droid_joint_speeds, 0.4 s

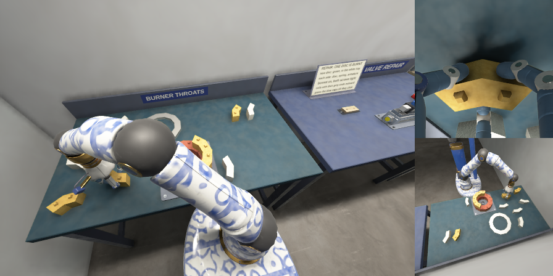R joints -59 38 -3 83 2 59 25, 354 444 55, 1 0 -100, 86 51 1, 41, tips 0 -28 145, 24 11 145, -27 15 146. Torso joints 485. Base. Camera 14 135 653, 61 -14 -78, -22 -98 0

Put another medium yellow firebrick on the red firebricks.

[0.03, -0.61, -0.13, 0.71, -0.01, -0.09, 0.29, 0.82, 0.000, 0.000, 0.000, 0.000, 0.000, 0.000, 0.000, 0.000, 0.000, 0.000, 0.000, 0.000, 0.000]
